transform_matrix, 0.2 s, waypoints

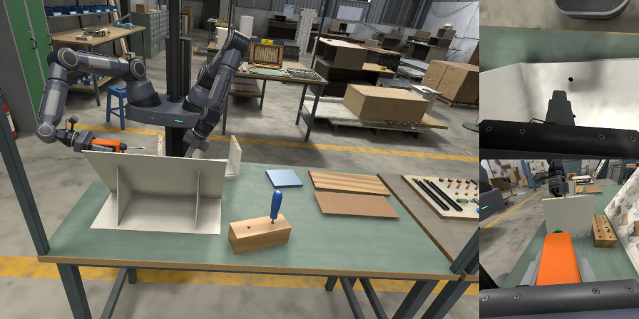R 508 -162 107, -21 94 -28, 98 22 0, 42. L 448 144 55, 9 -42 -90, 0 91 -42, 0. Base. Camera 1526 305 682, -87 6 -49, 1 99 11
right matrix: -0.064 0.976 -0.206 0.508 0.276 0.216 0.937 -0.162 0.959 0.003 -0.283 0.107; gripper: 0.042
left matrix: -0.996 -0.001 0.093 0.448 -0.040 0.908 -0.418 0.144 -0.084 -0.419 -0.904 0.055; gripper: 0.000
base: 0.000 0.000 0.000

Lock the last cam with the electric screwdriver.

right matrix: -0.064 0.977 -0.204 0.506 0.278 0.213 0.937 -0.151 0.959 0.003 -0.285 0.064; gripper: 0.032
left matrix: -0.996 -0.001 0.093 0.448 -0.040 0.908 -0.417 0.144 -0.085 -0.418 -0.904 0.056
